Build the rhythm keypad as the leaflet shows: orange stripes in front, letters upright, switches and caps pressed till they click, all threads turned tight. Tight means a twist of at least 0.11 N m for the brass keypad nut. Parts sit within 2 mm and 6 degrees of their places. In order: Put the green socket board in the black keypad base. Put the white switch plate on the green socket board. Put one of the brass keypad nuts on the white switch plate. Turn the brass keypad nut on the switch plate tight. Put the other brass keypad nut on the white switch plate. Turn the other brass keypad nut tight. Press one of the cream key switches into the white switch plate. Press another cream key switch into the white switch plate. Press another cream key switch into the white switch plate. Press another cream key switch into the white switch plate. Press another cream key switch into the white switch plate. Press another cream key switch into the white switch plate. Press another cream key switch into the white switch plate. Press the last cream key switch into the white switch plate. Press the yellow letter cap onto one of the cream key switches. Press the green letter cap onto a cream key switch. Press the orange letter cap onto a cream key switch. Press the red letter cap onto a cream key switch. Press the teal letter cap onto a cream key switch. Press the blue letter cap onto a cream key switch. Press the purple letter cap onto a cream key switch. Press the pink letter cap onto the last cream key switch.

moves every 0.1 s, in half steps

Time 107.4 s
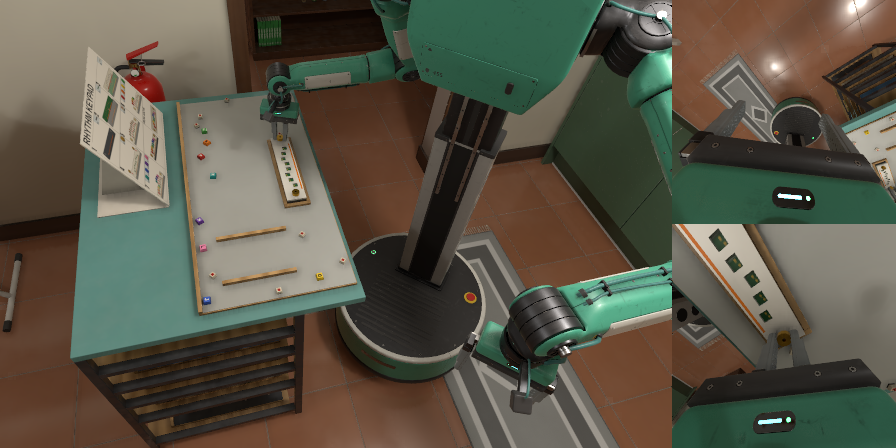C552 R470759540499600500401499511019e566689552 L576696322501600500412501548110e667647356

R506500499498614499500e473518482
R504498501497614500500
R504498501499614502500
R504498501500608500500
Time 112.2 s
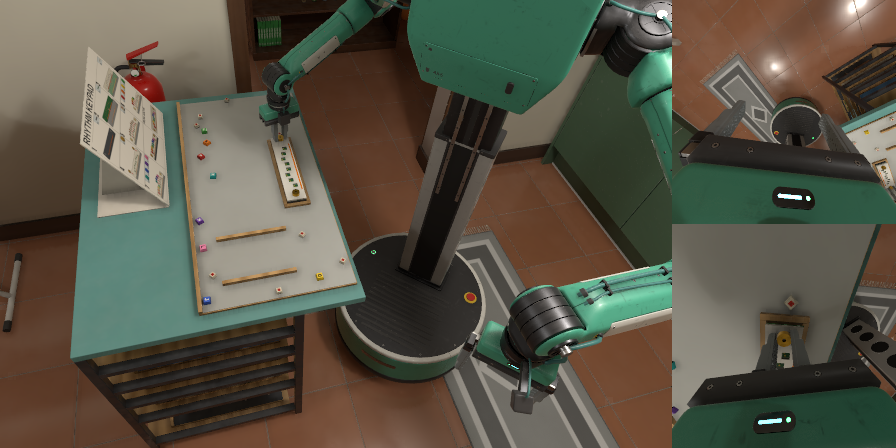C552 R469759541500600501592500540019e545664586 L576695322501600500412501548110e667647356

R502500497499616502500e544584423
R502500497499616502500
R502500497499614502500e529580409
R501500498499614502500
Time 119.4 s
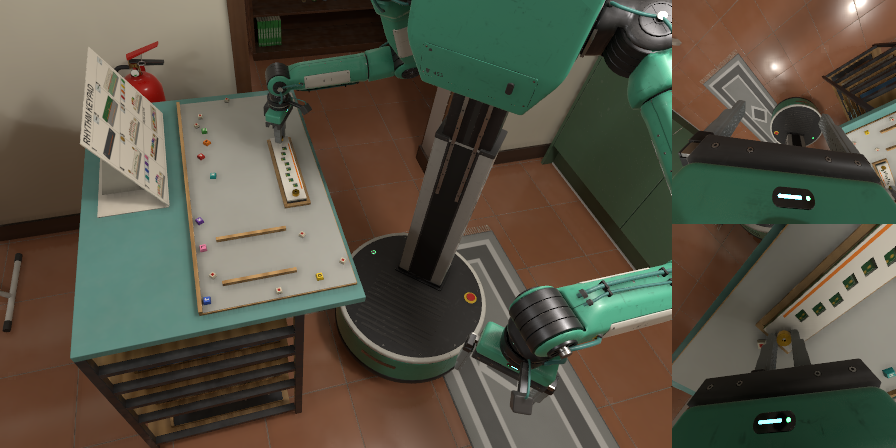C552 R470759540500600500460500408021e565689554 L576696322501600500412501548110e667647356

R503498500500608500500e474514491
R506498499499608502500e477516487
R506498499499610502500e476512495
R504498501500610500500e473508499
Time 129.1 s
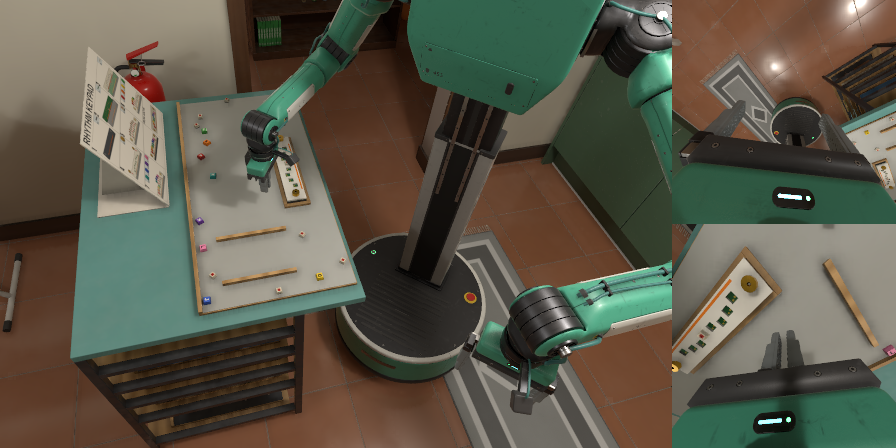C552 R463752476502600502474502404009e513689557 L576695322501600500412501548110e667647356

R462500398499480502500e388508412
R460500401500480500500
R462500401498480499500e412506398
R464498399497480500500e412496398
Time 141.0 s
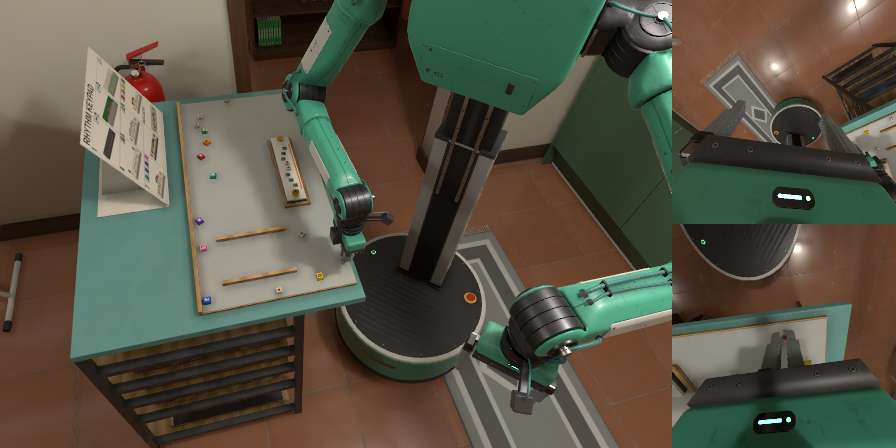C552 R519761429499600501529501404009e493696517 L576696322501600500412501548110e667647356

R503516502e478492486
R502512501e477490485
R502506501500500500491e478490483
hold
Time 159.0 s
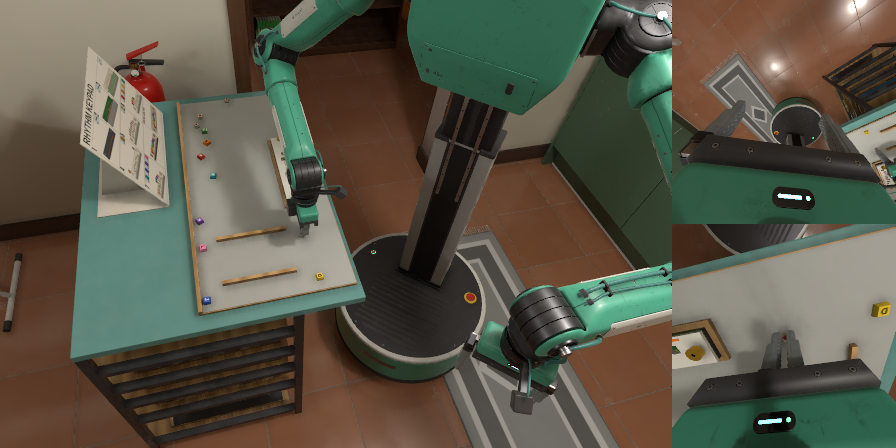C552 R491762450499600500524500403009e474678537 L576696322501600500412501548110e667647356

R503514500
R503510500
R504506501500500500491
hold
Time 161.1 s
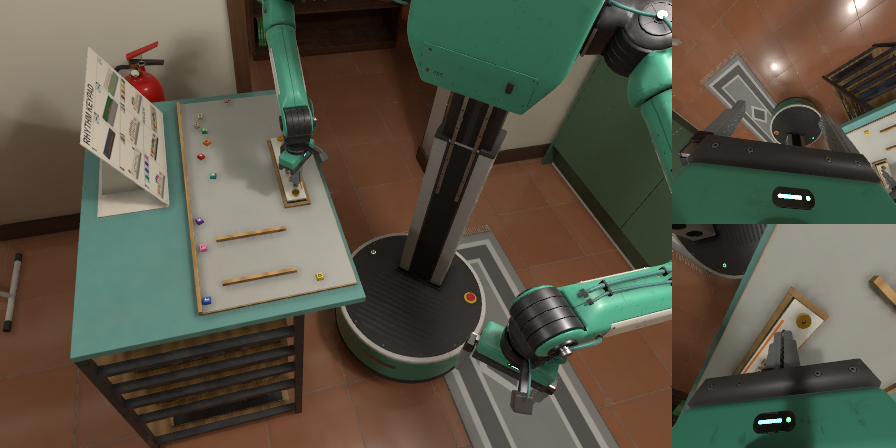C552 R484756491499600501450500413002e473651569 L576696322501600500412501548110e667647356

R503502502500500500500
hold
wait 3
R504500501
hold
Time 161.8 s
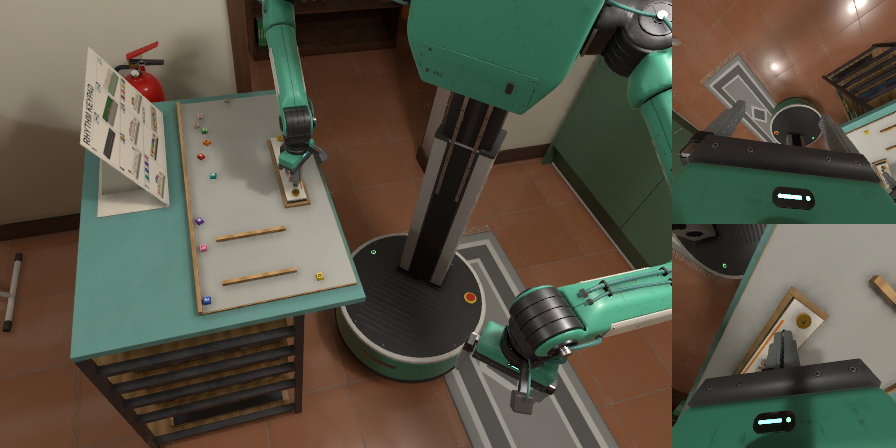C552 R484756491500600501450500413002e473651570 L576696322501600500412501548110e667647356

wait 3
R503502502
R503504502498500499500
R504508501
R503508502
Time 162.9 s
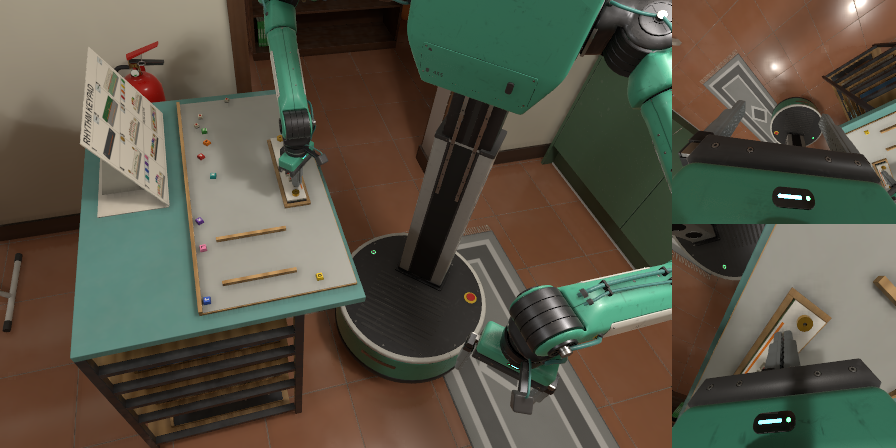C552 R484758491500600500450500413002e474653570 L576695322501600500412501548110e667647356

R504514501
R503516502
R503516500
hold
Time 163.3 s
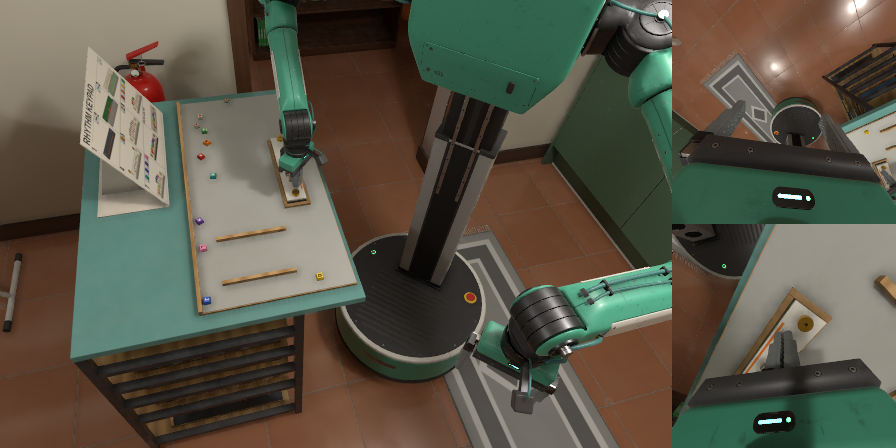C552 R484759491500600501450501414002e475653569 L576696322501600500412501548110e667647356

R503510500
R503504500
R503500500
R503498500
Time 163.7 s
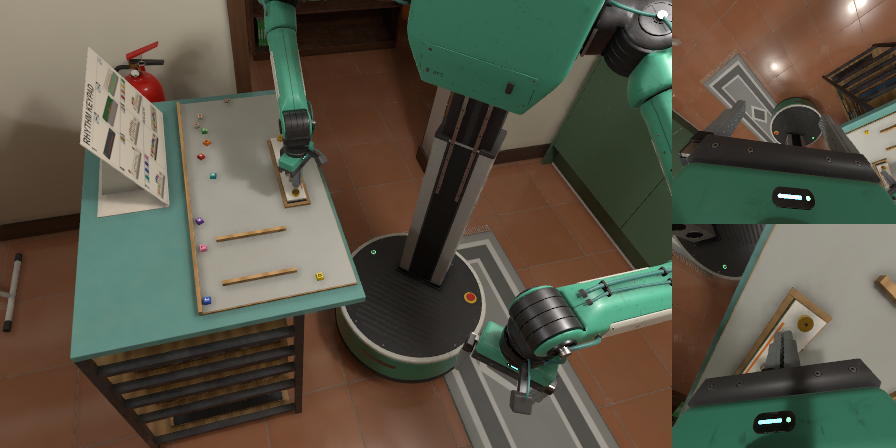C552 R484759491501600500450501414002e474653569 L576696322501600500412501548110e667647356

R503496500
hold
hold
R503498500500500500510
R503502500500500500507
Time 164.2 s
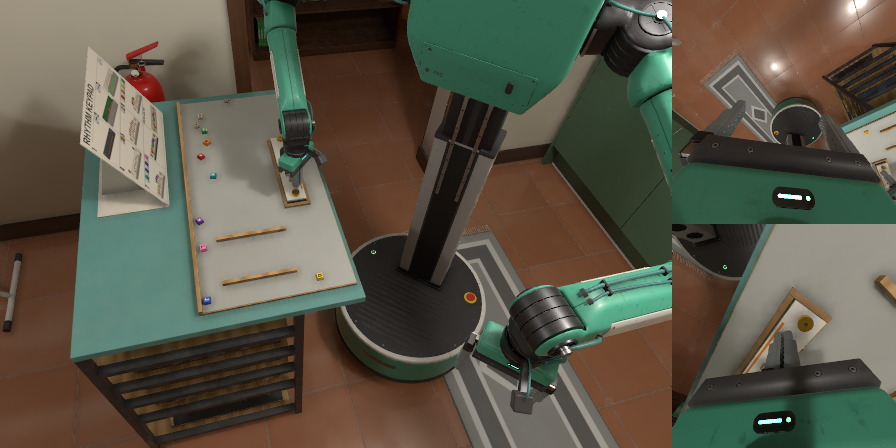C552 R484758491501600500450501414008e474653569 L576695322501600500412501548110e667647356

hold
R505500504
R501486506
R494474511
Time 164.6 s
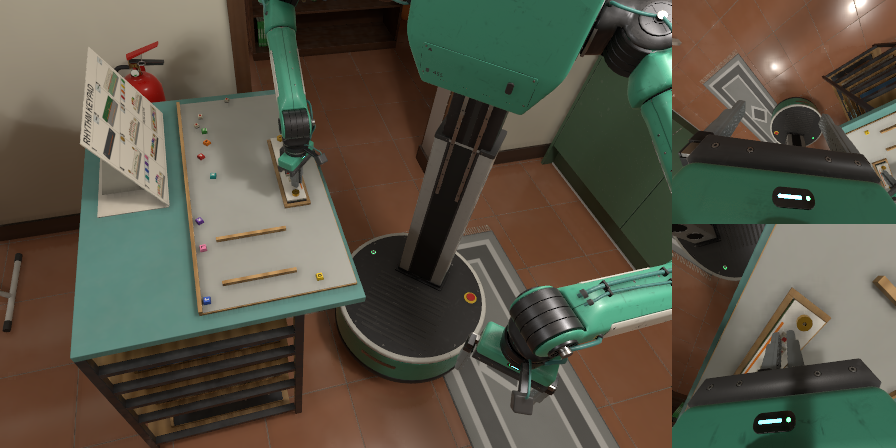C552 R484757491501600500450501414009e474652570 L576696322501600500412501548110e667647356

R471470528500496500500e453442492
R445472549502490501500e436410489
R429484564502488501500e431398478
R420496572500488500500
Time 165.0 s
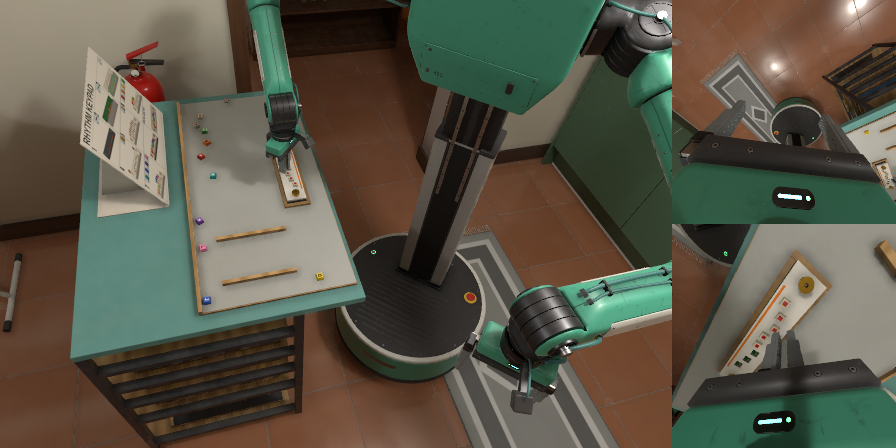C552 R475752498501600500454501411009e462633568 L576695322501600500412501548110e667647356

R417498575500488500500
R419494577502488501500e422400411
R420494575502488501500e432416405
R417492573502488501500e465446441
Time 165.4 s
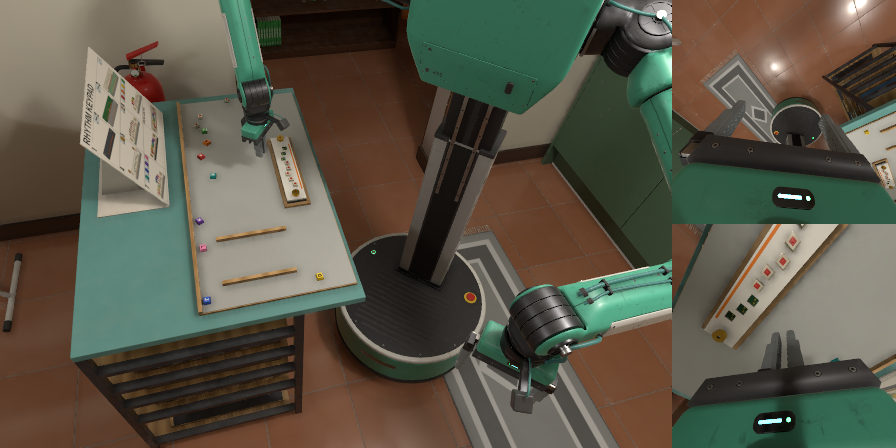C552 R456752514501600500463501407009e446610551 L576695322501600500412501548110e667647356

R421492573500488503500e489472479 Le463500492
R427492573499488502500e498488493
R436494564499488502500e502502501
R442498556499490504500e507516513
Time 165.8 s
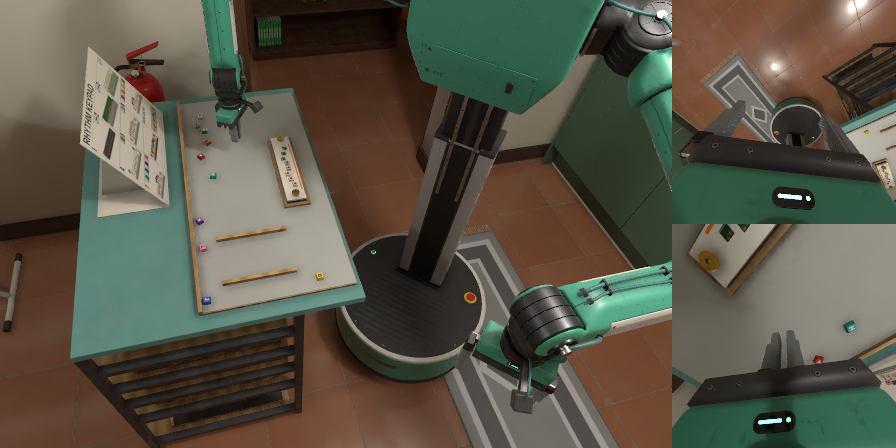C552 R434751530502600500473500404009e443603545 L576695322501600500412501548110e668646356

R440500552501490506500e514526531 Le460506492
R442500554502490504500
R445500549500490500500
R436498557498488499500
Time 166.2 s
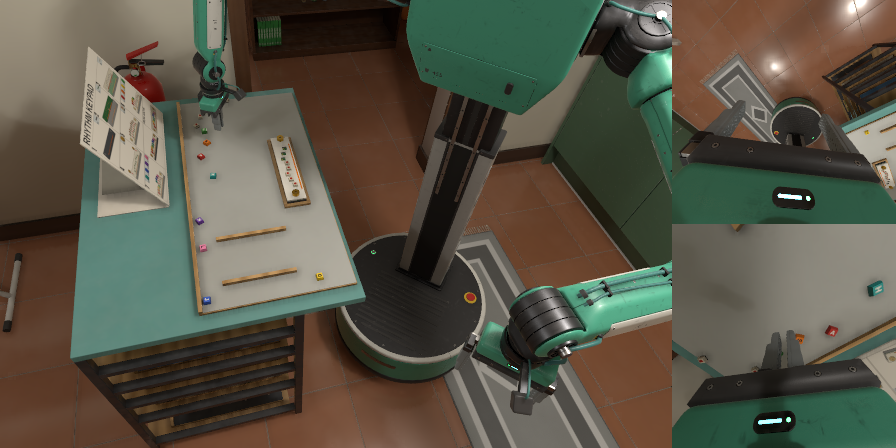C552 R419751542499600501480501402009e444604548 L576696322501600500412501548110e667647356

R427498563497488500500
R428506561497488500500
R440522552497488500500
R464530538499492502500
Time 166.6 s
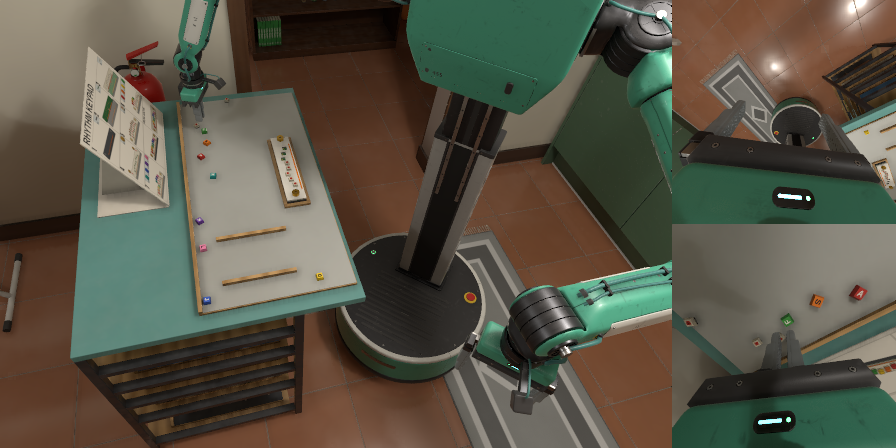C552 R403754554500600500488500401009e448614554 L576696322501600500412501548110e667647356

R488530519
R501518506
R506504502
hold
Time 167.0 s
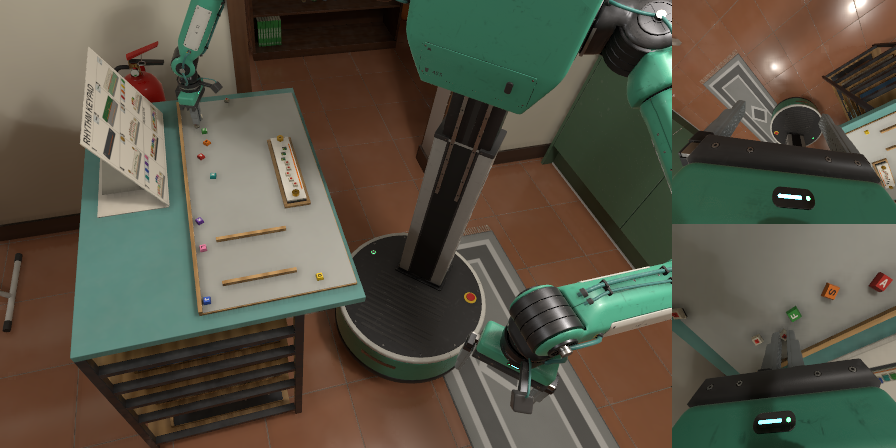C552 R401759557499600500489500401009e451621557 L576695322501600500412501548110e667647356

hold
R503496502
hold
hold
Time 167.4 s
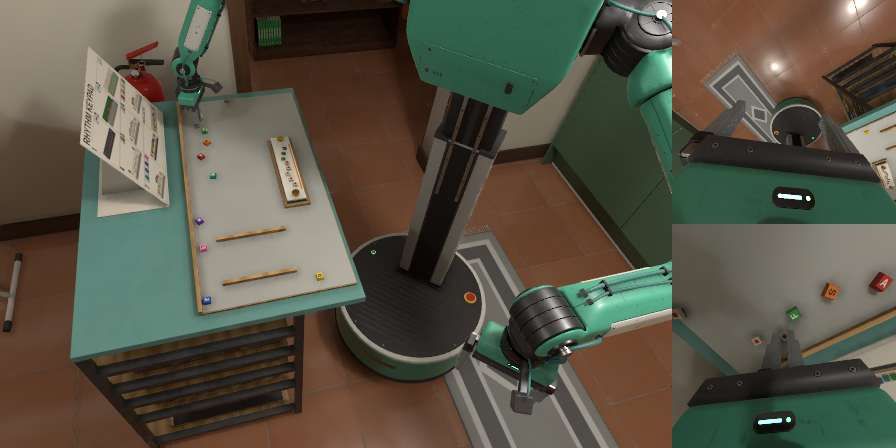C552 R401760557499600500489500401009e451621557 L576696322501600500412501548110e667647356

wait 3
R505494504
hold
R506494502
hold
hold
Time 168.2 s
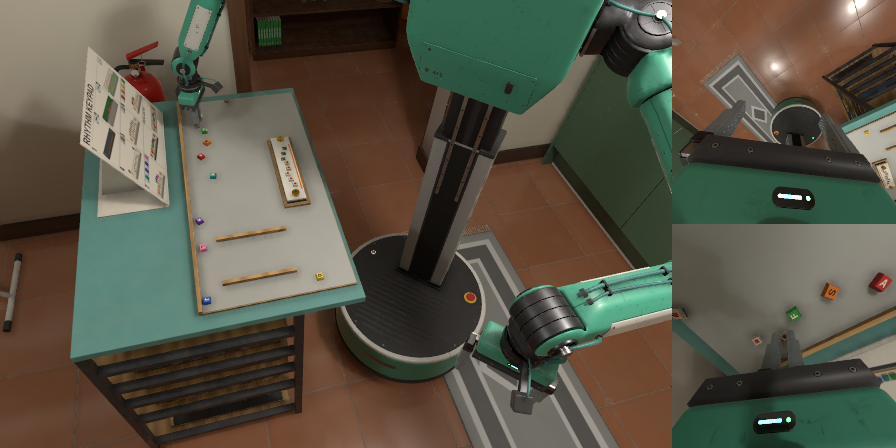C552 R401759557499600500489500401009e451621557 L576696322501600500412501548110e667647356

R505500504499500502500
R506506502498502503500
R506510502
R505510504
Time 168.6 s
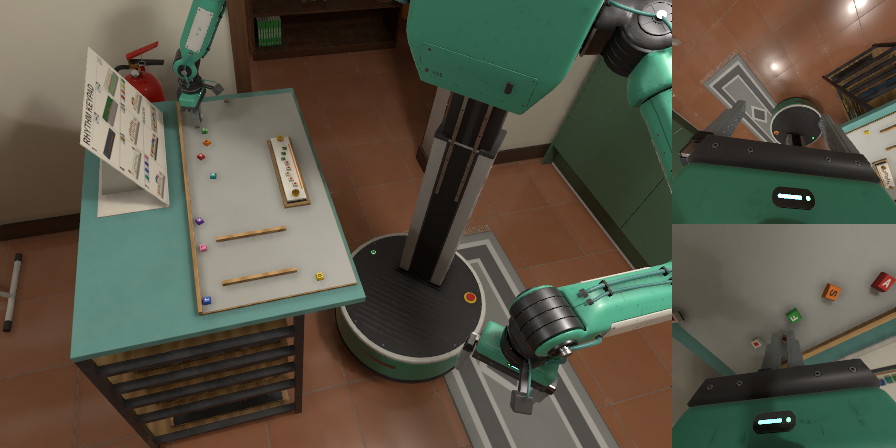C552 R401761557498600499488499401009e452623558 L576696322501600500412501548110e667647356

R503504502
R506500502499500502491
hold
hold
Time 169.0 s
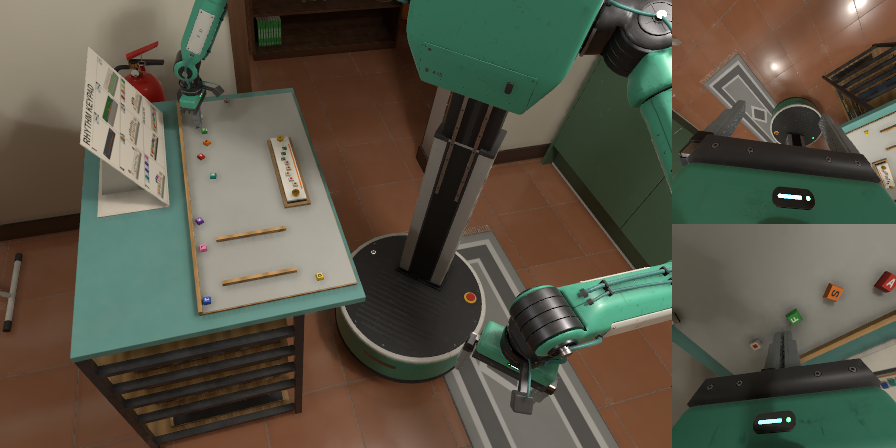C552 R401762557498600499488499401002e452625558 L576696322501600500412501548110e667647356

hold
R503494502
R505482504
R509464502
R524442495500492500500
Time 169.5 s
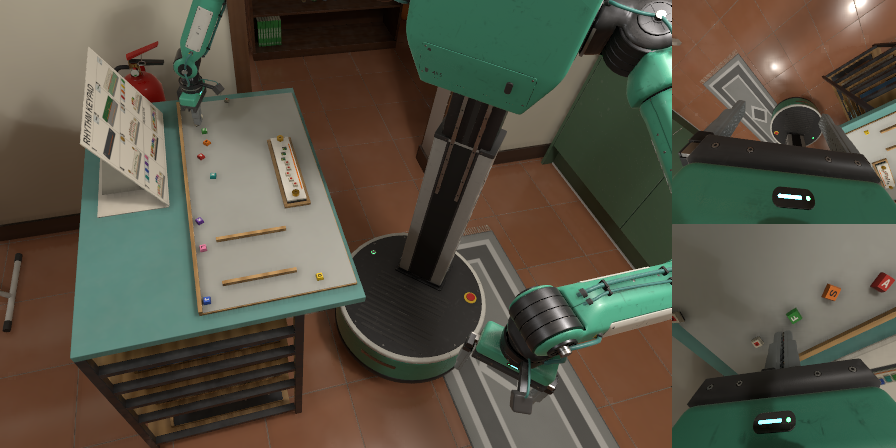C552 R401761557498600499488499401002e451620557 L576695322501600500412501548110e667647356

R545432484500482500500
R569450472500470500500
R586476463498462499500
R593490458498460499500
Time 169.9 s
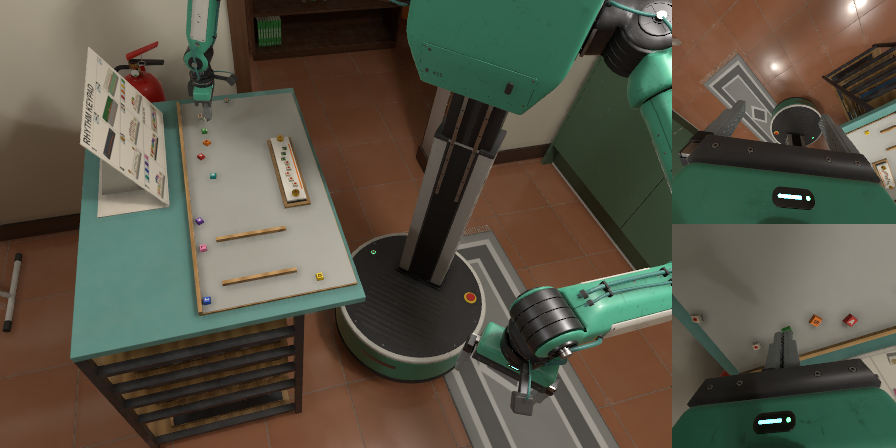C552 R414750550497600501509501400002e445604548 L576696322501600500412501548110e667647356

R589494460498460499500
R575496467498466499500
R565496471498472499500
R561496473498474499500
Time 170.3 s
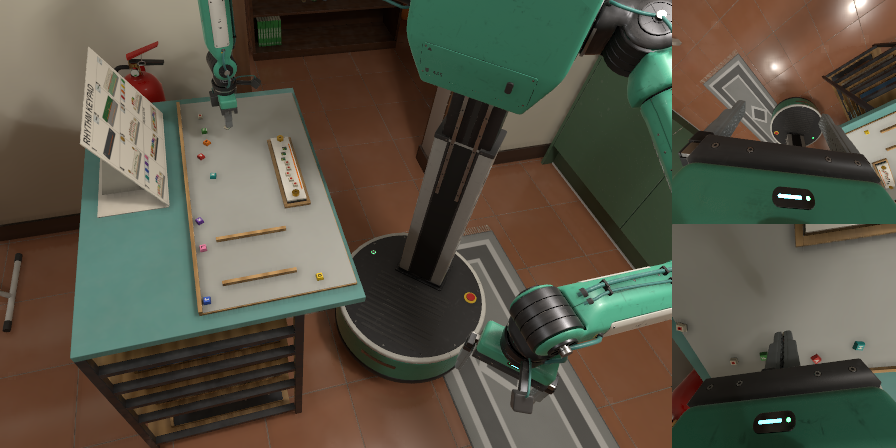C552 R430750542497600500535501406002e441601540 L576695322501600500412501548110e667647356

R554496476498478499500e487512465
R545498481500480500500e498512496
R539496485500482500500e503510510
R541494486498484499500e500508503
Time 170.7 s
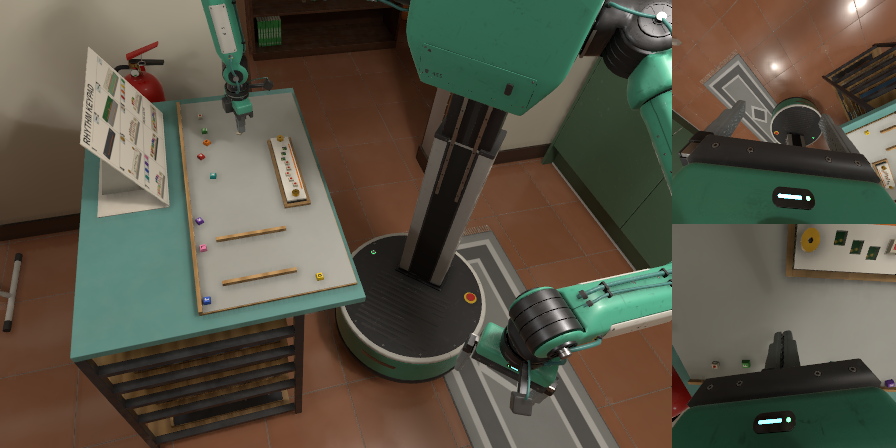C552 R440750537498600500549501413002e440601536 L576696322501600500412501548110e667647356

R544494486501482498500e498510496
R561494476501472498500e498512496
R578492467500462500500e500516503
R589492465501460498500e505522516
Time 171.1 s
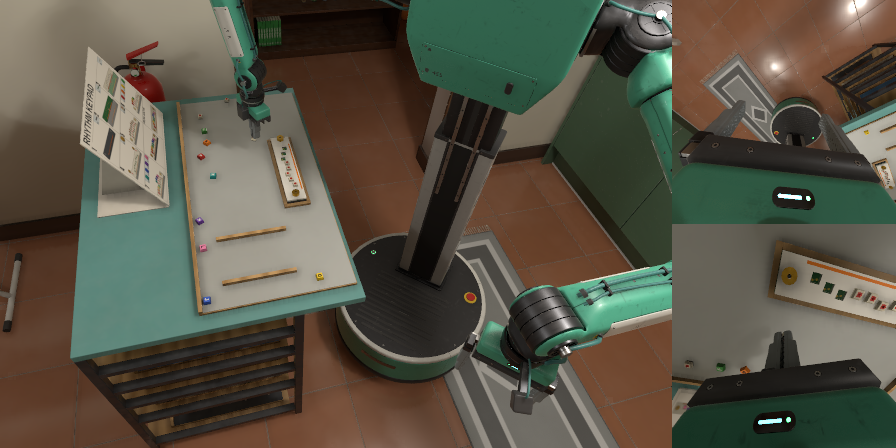C552 R453750530498600500566501425002e441603540 L576696322501600500412501548110e667647356

R589496465501460498500e516532538
R581502469500462500500e532546570
R572508475500466500500e553560596
R551516486498478499500e555562582
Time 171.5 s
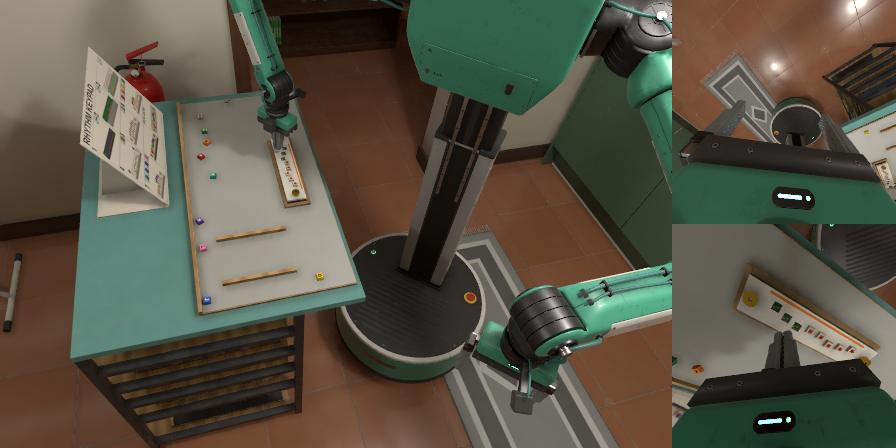C552 R470752521498600500584502446002e449613557 L576695322501600500412501548110e667647356

R530524493498490499500e536552545
R512518494
R504504498500498500500
hold
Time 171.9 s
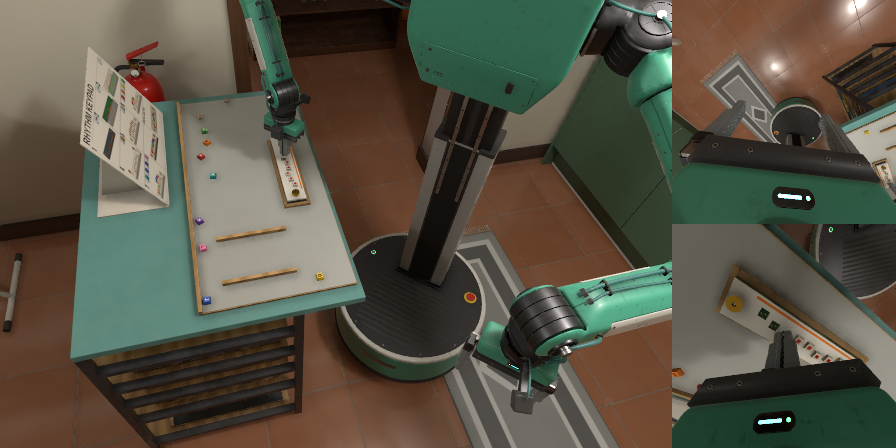C552 R473756520499600500586501450002e455620563 L576696322501600500412501548110e667647356

hold
hold
hold
hold
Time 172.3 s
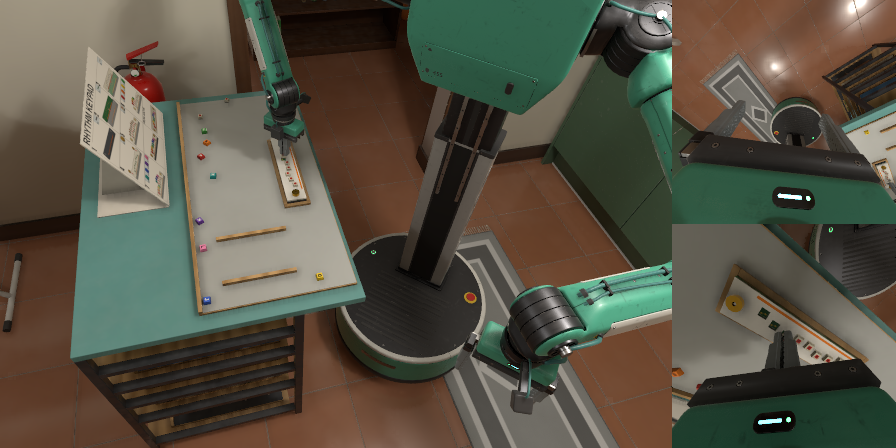C552 R473756520499600500586501450002e455620563 L576695322501600500412501548110e667647356

hold
hold
R505498504
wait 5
R504500505501496498500
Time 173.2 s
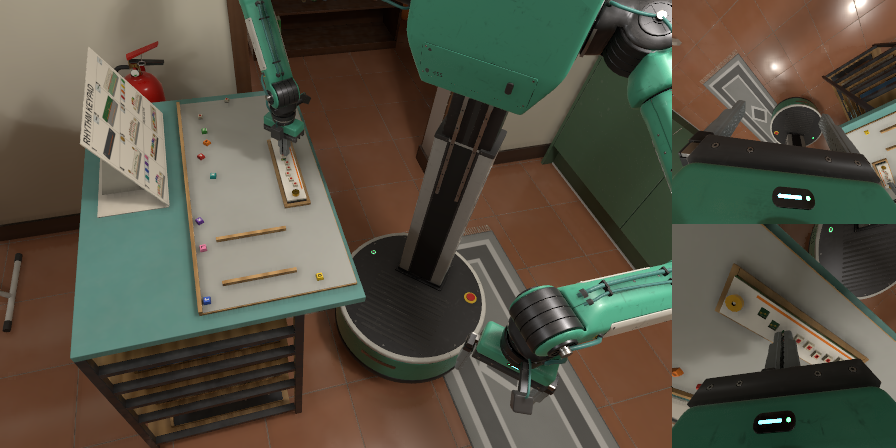C552 R473756520499600500586501450002e455620563 L576696322501600500412501548110e667647356

R504502505502494497500
R504504505
R504506505
R505506504
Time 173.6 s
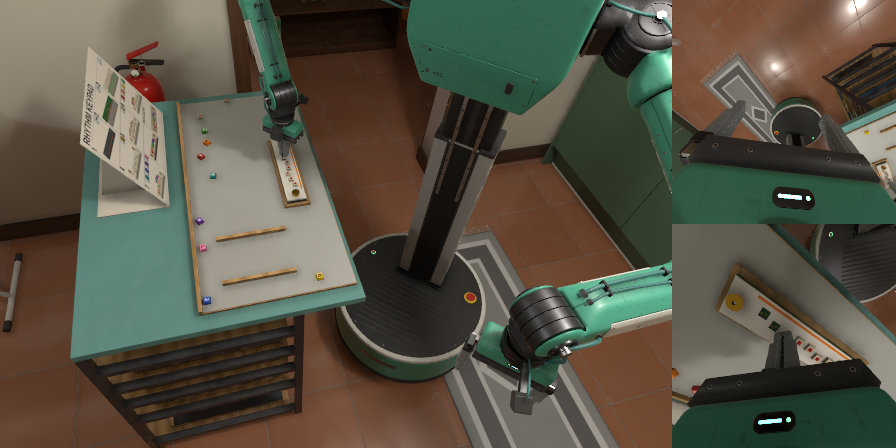C552 R473757520501600501588500452002e455621563 L576696322501600500412501548110e667647356

R505506504
R505508504
R505508504
R505512504
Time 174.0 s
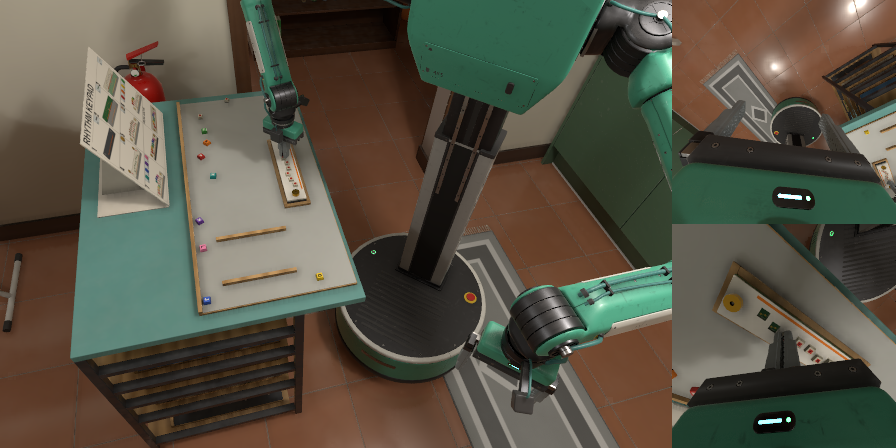C552 R473758520500600501588500452002e456623564 L576695322501600500412501548110e667647356

R505516504
R503516502
R505514504500500500500
R505510504
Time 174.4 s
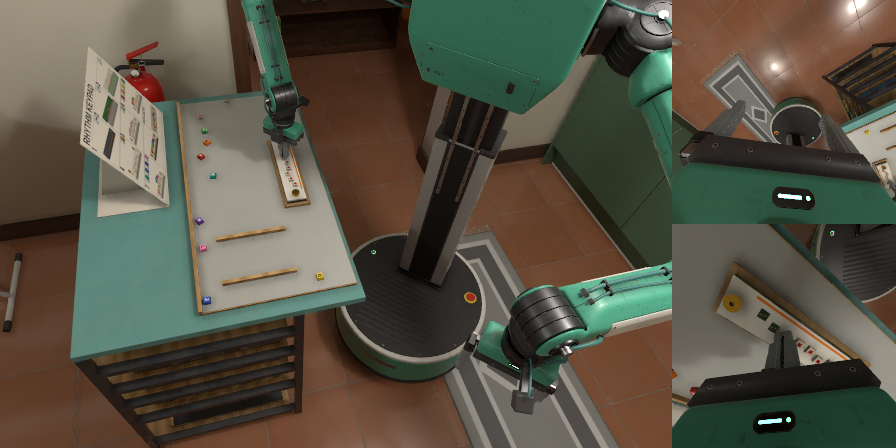C552 R473758520500600501588500452002e457623565 L576696322501600500412500548110e667647356

R505504504
R505500504
R505496504
hold
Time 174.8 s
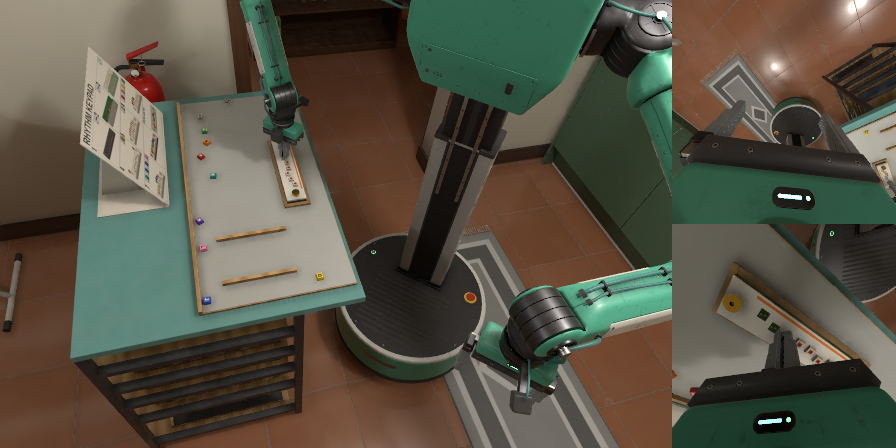C552 R473758520501600501588500452002e456623564 L576696322501600500412501548110e667647356

hold
hold
hold
R503496502500500500510
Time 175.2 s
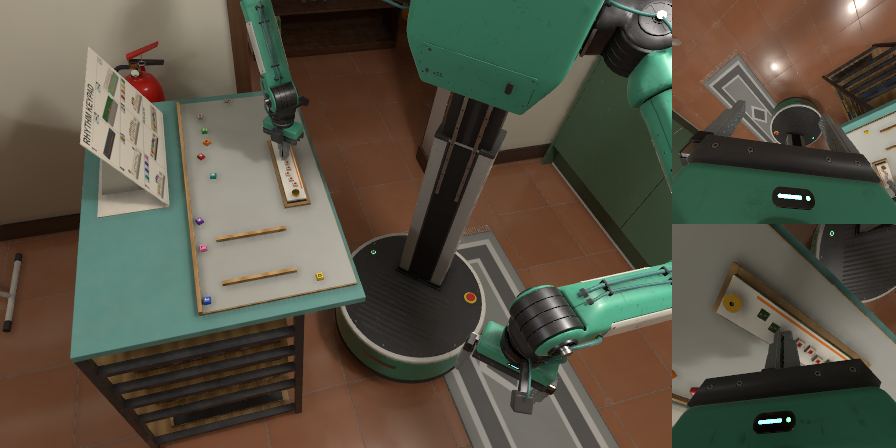C552 R473758520500600501588500452002e456623564 L576695322501600500412501548110e667647356

R503498502500500500507
hold
R505498506
R503484510
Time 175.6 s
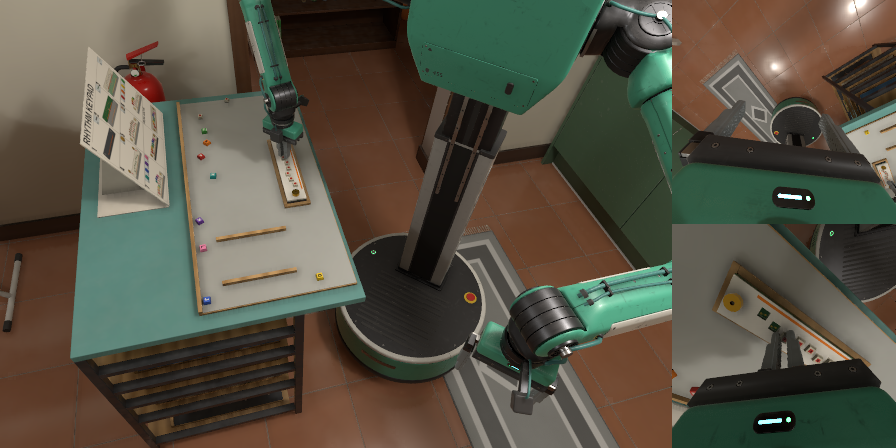C552 R473758520501600501588500452009e456623564 L576696322501600500412501548110e667647356

R495468516
R468464536
R439468554503502500500e445424418
R419476567503504500500e463438436 Le463500492
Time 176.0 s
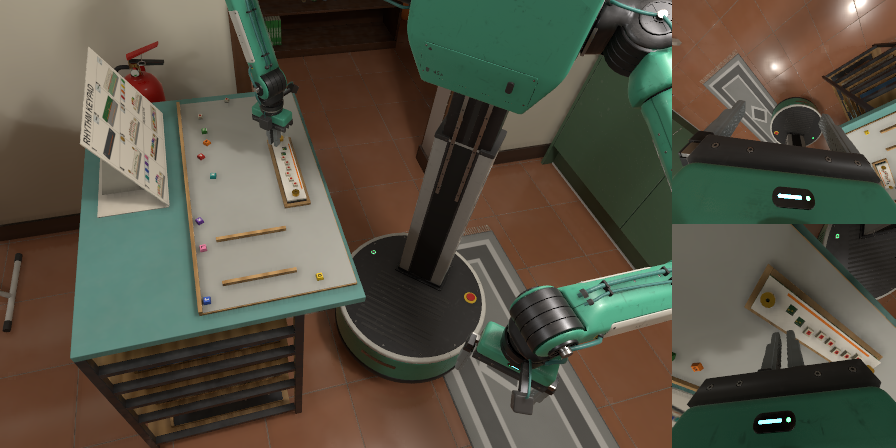C552 R463752527501600502587500451009e446609551 L576696322501600500412501548110e667646356

R413484574502504501500
R410486582500504503500
R414484580500506500500
R412484576499506502500
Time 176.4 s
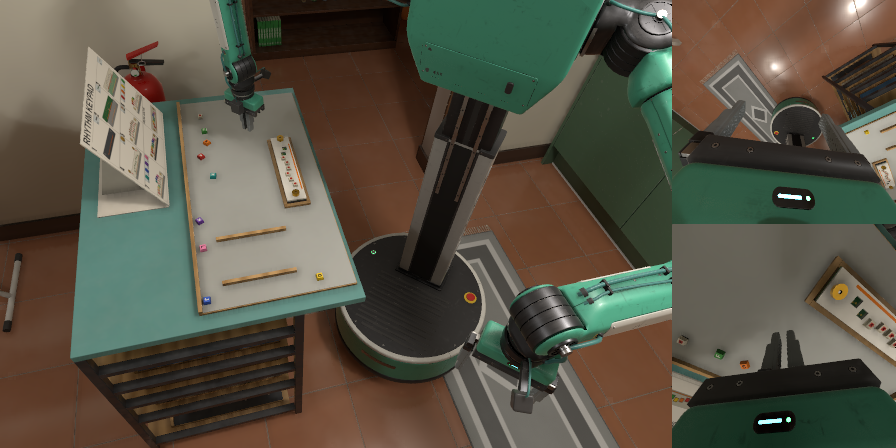C552 R444751541502600502586500448009e444602546 L576695322501600500412501548110e667646356

R411486570
R413486567499504504500
R421486563e492520484
R425484561500504503500e504526511
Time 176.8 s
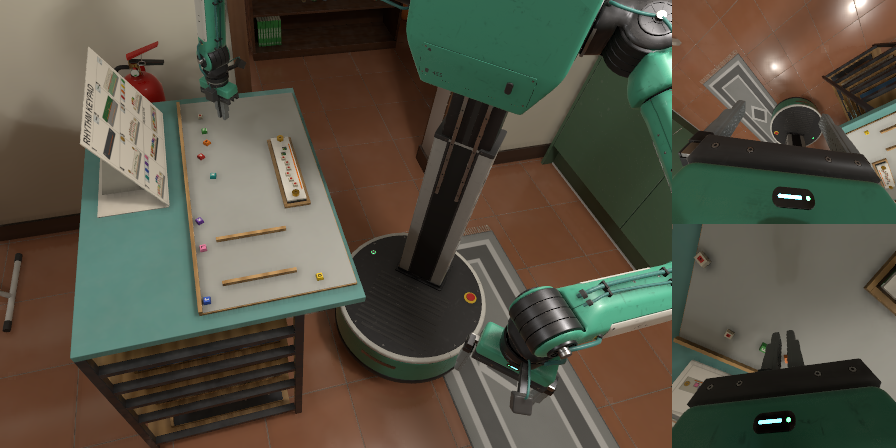C552 R420752555500600500584500446009e443604544 L576696322501600500412501548110e667646356

R428484561e514532531
R435488556499502502500e529544555
R457500566502502501500e549564588
R458510548499502504500e567588597
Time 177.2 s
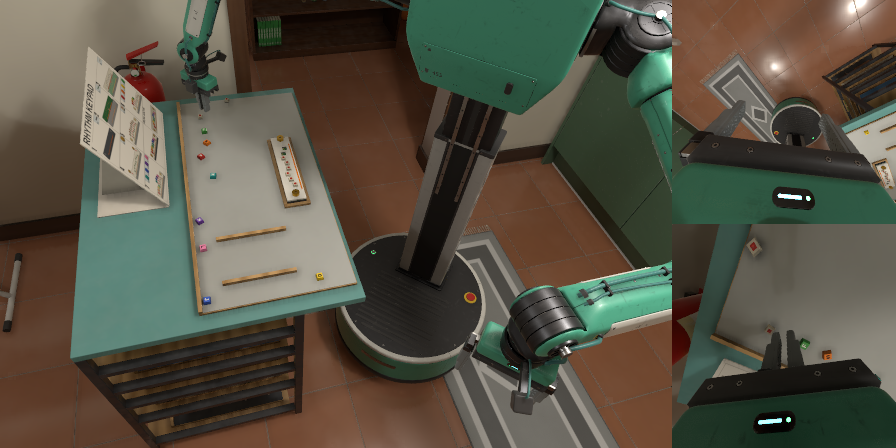C552 R405754568500600500583500444009e449613555 L576696322501600500412501548110e668646356

R471516531e556592565
R496526509
R504518498
hold
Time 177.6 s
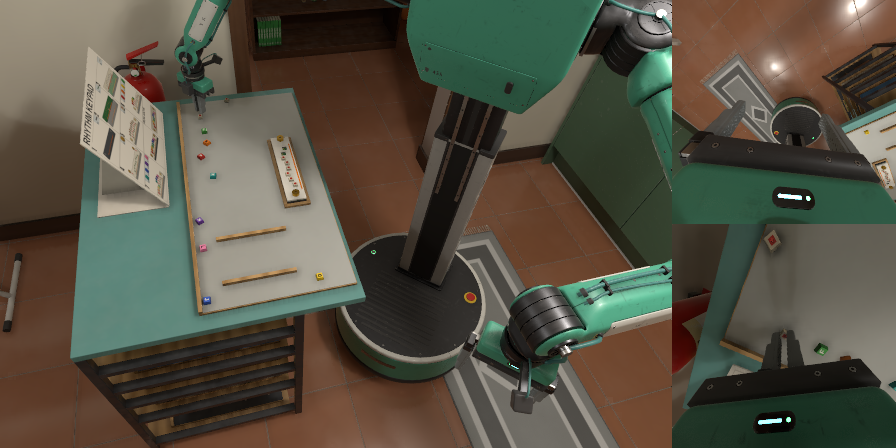C552 R401759570499600500582501443009e457624565 L576696322501600500412501548110e667646356

hold
R509494502
hold
hold
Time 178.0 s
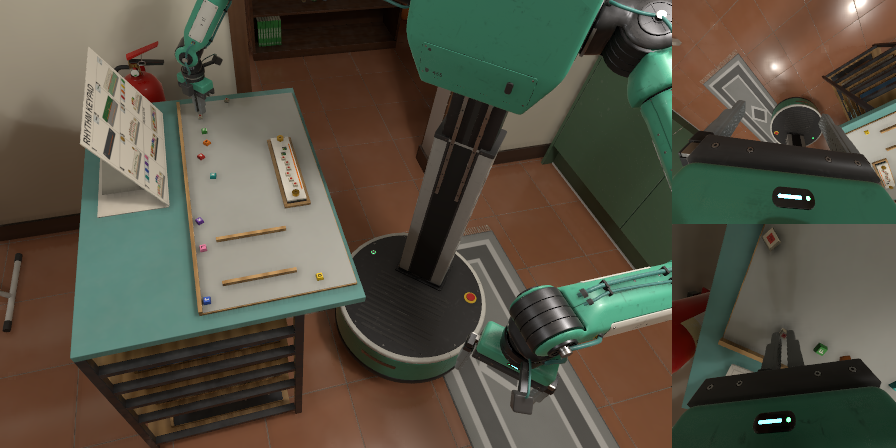C552 R401759570499600500582501443009e457624565 L576695322501600500412501548110e667646356

hold
hold
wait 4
R506498505
R506506505
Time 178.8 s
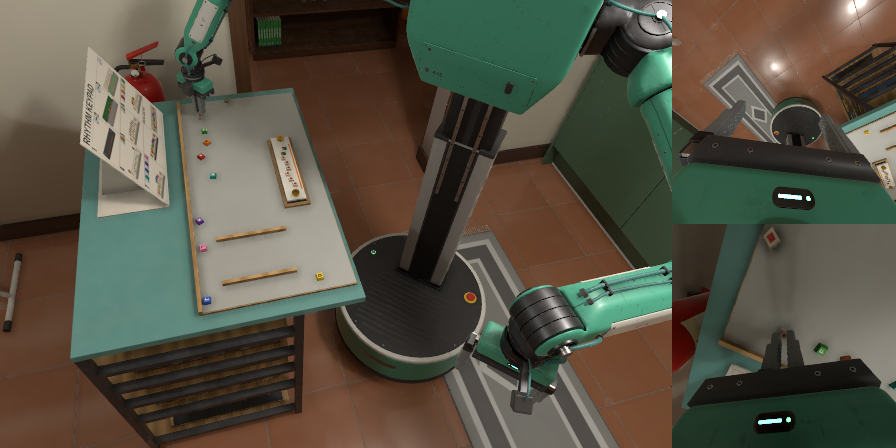C552 R401759570499600500583501444009e457625565 L576696322501600500412501548110e667646356

R508508503
R508506503
R508502503500500503500
R508500503500500503491
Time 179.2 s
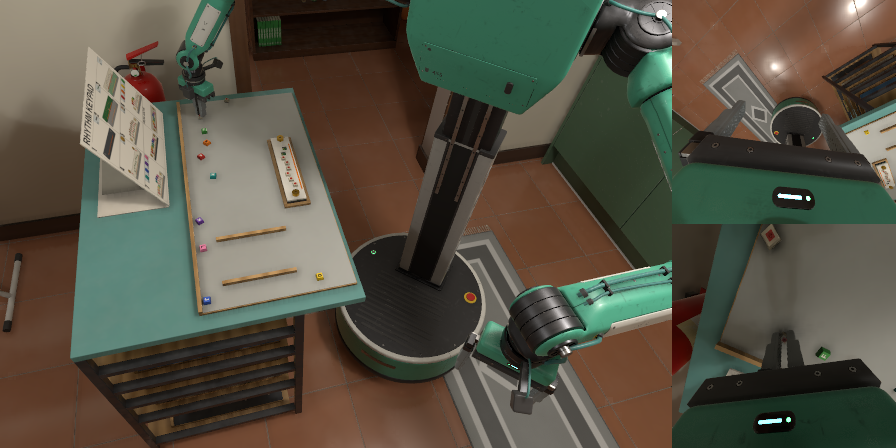C552 R401762570498600500582501443009e458628565 L576695322501600500412501548110e667646356

hold
hold
hold
hold
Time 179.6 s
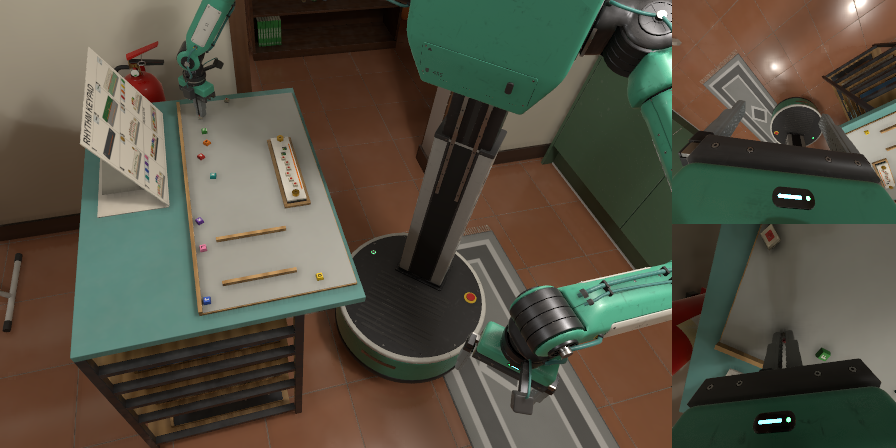C552 R401762570498600500582502443002e458628565 L576696322501600500412501548110e667646356

hold
R505494504
R506480505
R509462504
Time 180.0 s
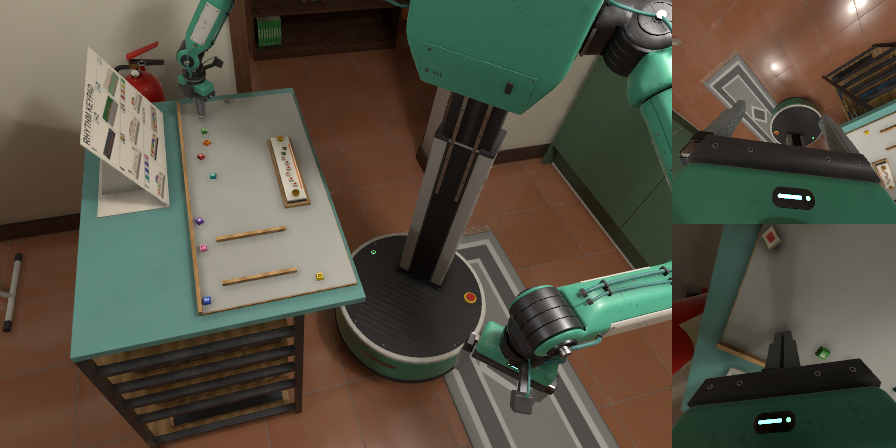C552 R401760570498600500582502443002e458627565 L576695322501600500412501548110e667646356

R521450496e476460479
R538444486498500499500e460440457
R545440481500500497500e449436431
R560454471500498497500
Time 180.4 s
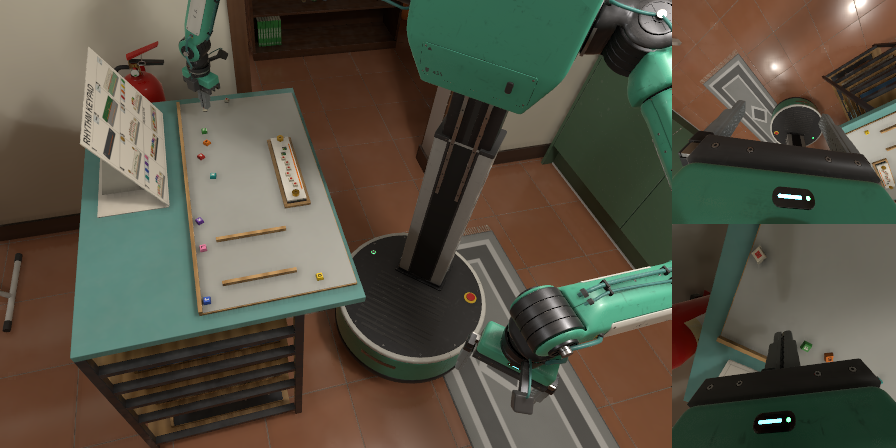C552 R407752567499600502583502444002e448611554 L576696322501600500412501548110e667646356

R580470455
R600480451497498500500e490470477 Le463504492
R609482450e497474488
R610482448500498500500e495482486
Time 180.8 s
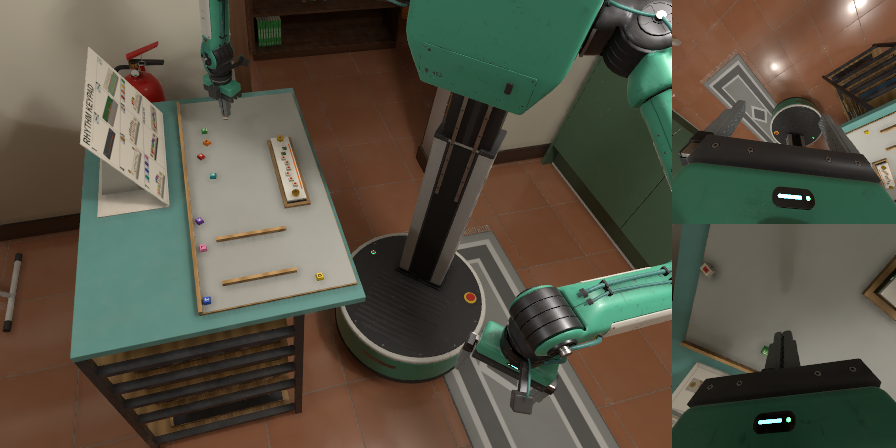C552 R427751554499600502584502445002e444603547 L576695322501600500412501548110e668646356

R606484450500496500500
R603486448497496500500
R603488450497496500500
R605492452e498514496
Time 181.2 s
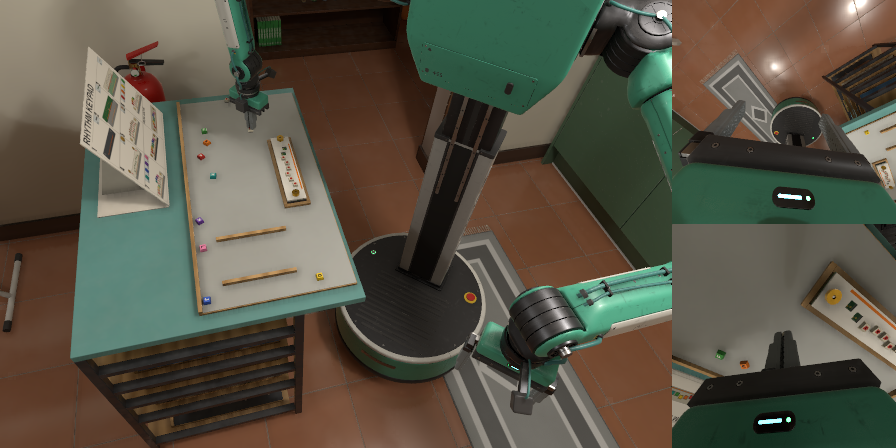C552 R449750540499600501585502448002e444601547 L576696322501600500412501548110e667646356

R606494453500496500500
R602498452
R597506456500496500500
R577516465
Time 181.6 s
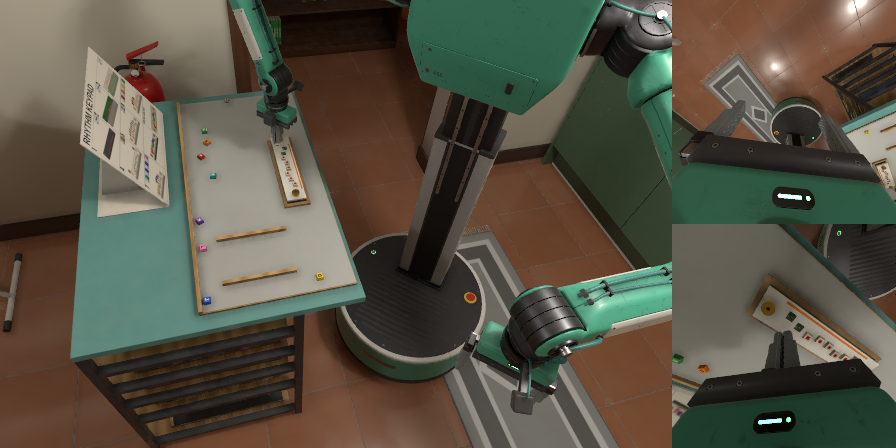C552 R467751528498600500586502450002e446609551 L576696322501600500412501548110e667646356

R546524482
R521524496498498499500
R509512502
R505502504500500500500
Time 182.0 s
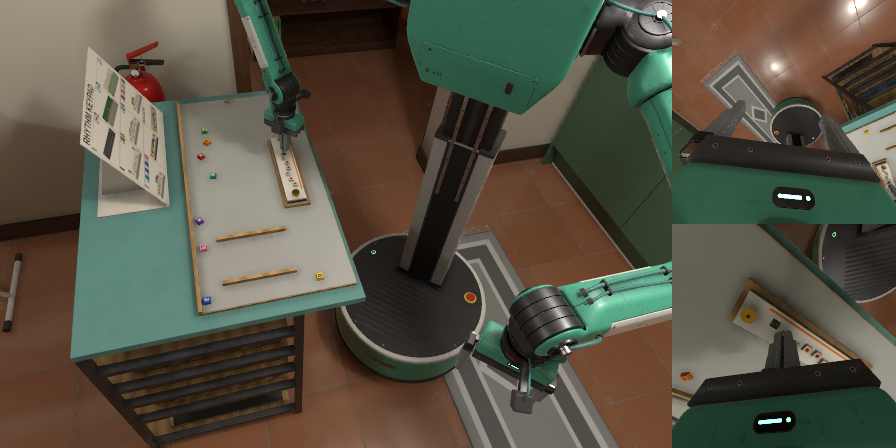C552 R473756525499600500587501451002e450616557 L576695322501600500412501548110e667646356

R505498504
hold
hold
R505498506
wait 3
